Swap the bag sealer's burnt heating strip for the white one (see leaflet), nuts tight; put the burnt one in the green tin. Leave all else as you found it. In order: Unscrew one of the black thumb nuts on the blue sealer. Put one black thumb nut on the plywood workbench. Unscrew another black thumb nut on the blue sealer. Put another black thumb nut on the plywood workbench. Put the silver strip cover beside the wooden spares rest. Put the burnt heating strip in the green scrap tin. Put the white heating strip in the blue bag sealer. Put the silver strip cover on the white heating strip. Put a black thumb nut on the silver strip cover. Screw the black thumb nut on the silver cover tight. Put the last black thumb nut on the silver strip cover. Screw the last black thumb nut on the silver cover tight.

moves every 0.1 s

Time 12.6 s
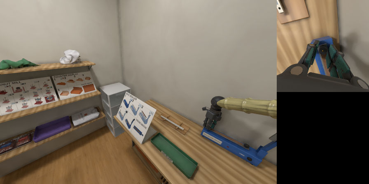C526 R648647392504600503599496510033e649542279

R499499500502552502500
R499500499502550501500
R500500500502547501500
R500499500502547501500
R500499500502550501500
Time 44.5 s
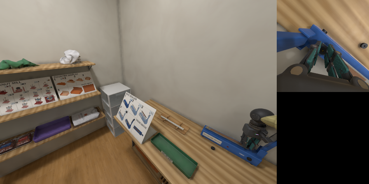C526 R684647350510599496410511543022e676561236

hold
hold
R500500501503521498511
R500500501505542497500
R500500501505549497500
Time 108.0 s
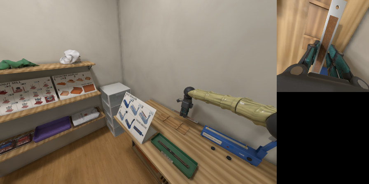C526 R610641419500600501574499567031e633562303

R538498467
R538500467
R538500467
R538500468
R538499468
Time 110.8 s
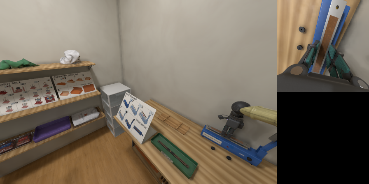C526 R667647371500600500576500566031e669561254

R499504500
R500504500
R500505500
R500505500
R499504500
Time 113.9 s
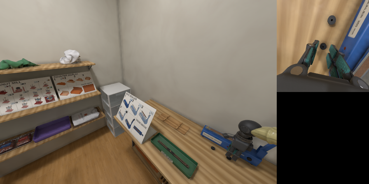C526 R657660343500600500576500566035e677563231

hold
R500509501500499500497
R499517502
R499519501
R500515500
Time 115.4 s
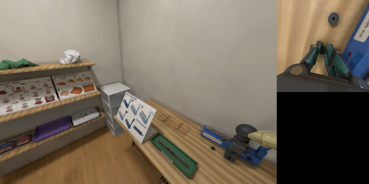C526 R657667343500600500575500566021e677566234

R500474500
R502461500500500499500
R505455501
R513453504499500499500
R522457507498500498500
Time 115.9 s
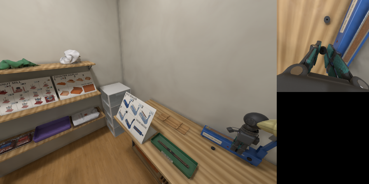C526 R662645344502600500575499566021e677557229

R533470510e498494503
R541485512499500498500
R543496512
R538502511500500498500
R525508507
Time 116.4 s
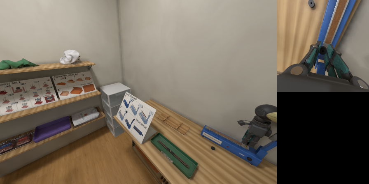C526 R682640350504600498575499566021e676557233

R513511504
R506508502
hold
hold
R499500500
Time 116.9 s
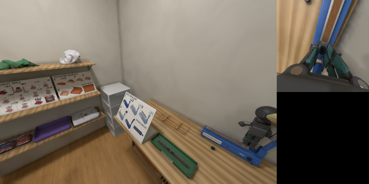C526 R685642350505600499575498566021e676558234

hold
hold
R499500500
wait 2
R499501500
R499503500
R499505500
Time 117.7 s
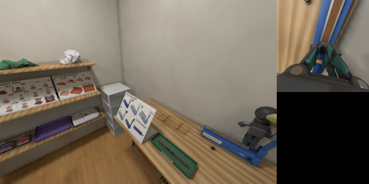C526 R684643351505600498575498566021e676558235

R499505501
R499505501
R499505500
R499505500
R499503500
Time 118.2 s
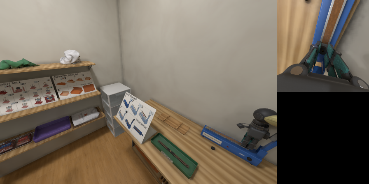C526 R684646351504600498575498566022e676560235

hold
R499502500500500500504
hold
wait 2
R499501500500504498500
R499501500499511496500
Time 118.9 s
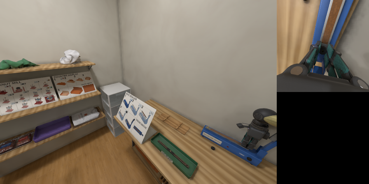C526 R684646351506600498578497563022e676559236

R499501500501525496500
R499501500503538497500
R499501500504544497500
R499501500504546497500
R499501500504546497500e499497501
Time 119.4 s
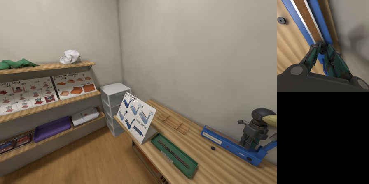C526 R684646351508600497599492493022e675556237

R499501500504545498500
R499501500504546498500
R499501500504543498500
R499501500502526499500
R499501500501509500500
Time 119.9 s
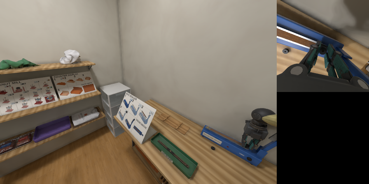C526 R685646351509600497574492433022e674554238

R499501500500502500500
hold
R499501500500497500511
R499500500498479501500
R499500500496461501500
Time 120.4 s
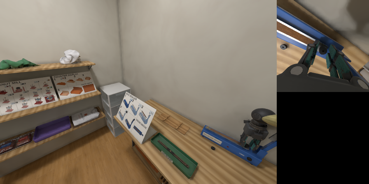C526 R684647351508600497586491450033e674554237

R499499500496453501500e502506499
R499499500496451502500
R500499500496451502500
R500499500496451502500
R499499500496451502500
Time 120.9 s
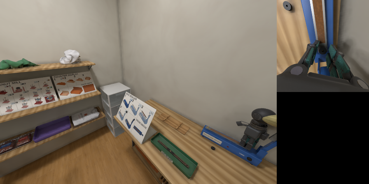C526 R684646350508600497591494541033e675557236

R499499500496451501500
R499500500495451501500e502508499
R499500500495451502500
R500500500496451502500
R500499500496451501500
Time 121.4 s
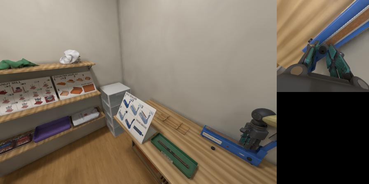C526 R684647350509600497520501598033e676560236

R499499500496451501500
R499500500495451502500
R499500500495451502500
R499500500496451502500
R500500500496452501500
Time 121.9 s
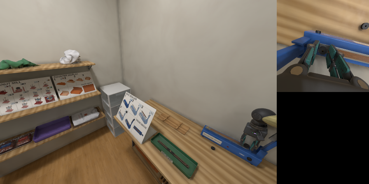C526 R684647350508600497433508574033e676562235

R500499500496454501484
R499499500497469501500
hold
R499500500502516499500
R499500500504539499500e500500501
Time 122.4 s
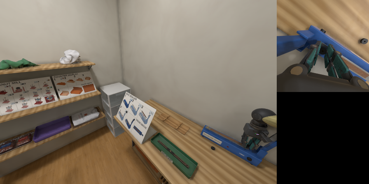C526 R684647350509600497421508561022e676562235

R499499500504549499493
R499499500504550498500
R499499500504549498500
R499499500504550498500e500500500
R499499500505550498500
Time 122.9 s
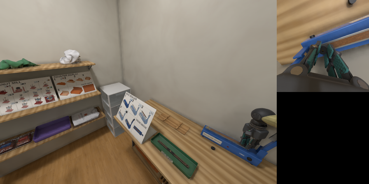C526 R684647350509600496505503600021e676561236

R499499500505550498500
R499499500505550498500
R499499501505550498500
R499499500505550498500
R499499500505549498500
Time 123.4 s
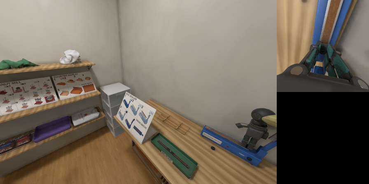C526 R684647350508600496584496554021e675558237

R499499500505549497500
R499499500505550497500e499496501
R499499501505550497500
R499499501504550497500
R499499501504550497500
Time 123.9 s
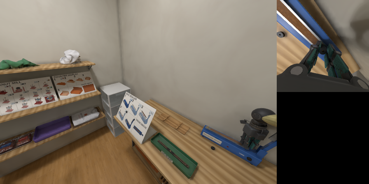C526 R684647351508600496592492462021e674556238

R500499501504546497500e499497500
R500499500503528498500
hold
R499499501501502499500
R499499501
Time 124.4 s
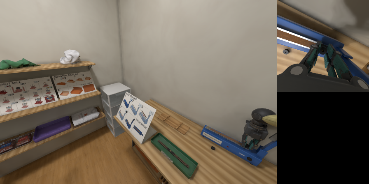C526 R684647351508600497573492432021e674555237

hold
R500499501500496500512
R499499501498479500500
R499499500497460500500
R499500500496452501500
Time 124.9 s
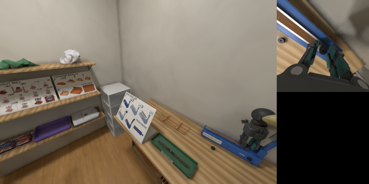C526 R684646350509600497594491467033e674555237

R500500500495451502500
R499500500495451502500
R499499500496451502500
R499499500496451502500
R499499500496451501500
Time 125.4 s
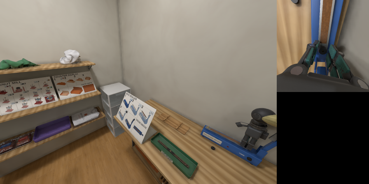C526 R684646351508600497582495557033e675558237

R499500500496451501500e502506499
R500500500496451502500
R500500499496452502500
R500499499496452501500
R499499500495451501500
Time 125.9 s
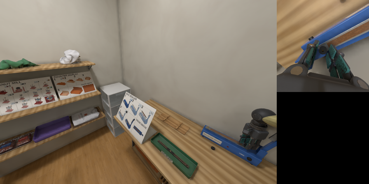C526 R684647350509600497502502600033e676560235

R499499500495451502500
R499500500495451502500
R500500500496451502500e502507498
R500499500496451502500
R500500500496454501484
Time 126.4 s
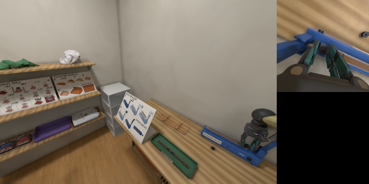C526 R684647350508600497421508560033e676563235

R499499501498469500500
R499499500499489500500
R499499500501516500500
R499499500503539499492
R499499500504549498500
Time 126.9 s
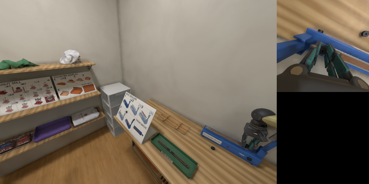C526 R684647350508600497434508575022e676562235

R499499500505550498500
R499499500505550498500e500499499
R499499500505550498500
R499499500505550498500
R498499500505550498500
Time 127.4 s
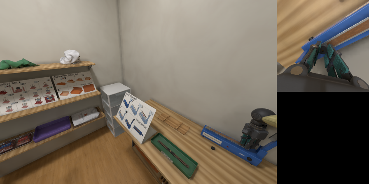C526 R684647350508600496524501597022e676560236

R498499500505549498500
R498499501505549498500
R499499501505550498500e500499499
R499499501505550497500
R499499500505550497500
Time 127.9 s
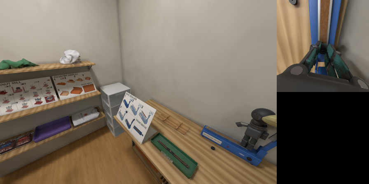C526 R684647350508600496593494537022e675559237

R499499501505550497500
R499499501505550497500
R499499501504549497500
R499499501504549497500
R500499501504546497500e499497500
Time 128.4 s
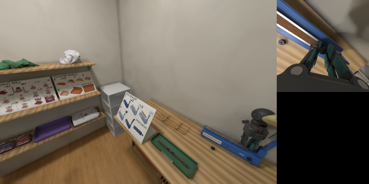C526 R684647350508600496584491446022e674555238

R500499501503529498500
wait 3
R499500500500500500500
hold
hold
R499500500500500500504
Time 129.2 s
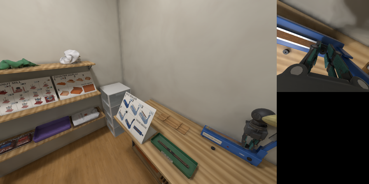C526 R684647350508600497573492432022e674555237

R499499500500492500511
R499499501498472500500
R500499501496457501500
R499499501496452502500
R499499500496451502500
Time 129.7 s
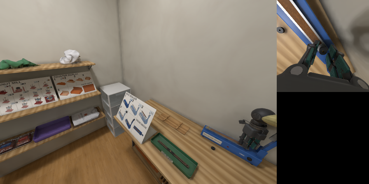C526 R684647351508600497599492491033e675556237

R499499499496451501500
R499499500496451501500
R499500501495451502500
R499500500495451502500
R500500500496451502500e502506497
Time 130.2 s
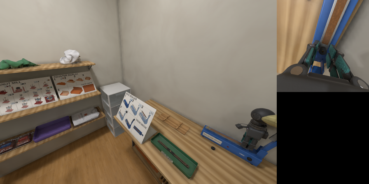C526 R684647351508600497565497576033e675558237

R500499500496451502500
R500499500496451501500
R499500500496451501500
R499500499495452502500
R500499499495451502500e501505499
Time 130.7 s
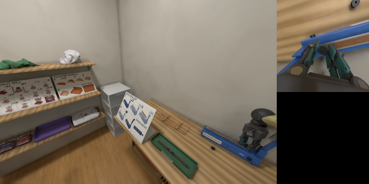C526 R684647350508600497478505597033e676560236

R500499500496451502500
R499500500496451502500
R499500500496451501500
R499500501497458501484
R499499501498475501500
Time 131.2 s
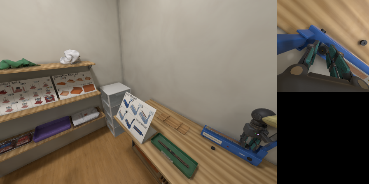C526 R684647350508600497412509547028e676562235

R500499500499497500500
R499499500502524499500
R499499500504543498500e500499501
R499499500504549498493
R499499501504550498504
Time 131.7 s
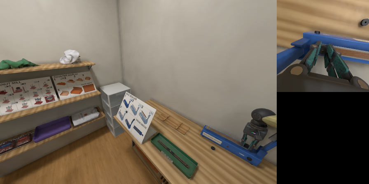C526 R684647350508600497455507589021e676562236

R499499501505550498500
R499499501505550498500e500499499
R499499501505549498500
R499499501505549498500
R499499501505550498500
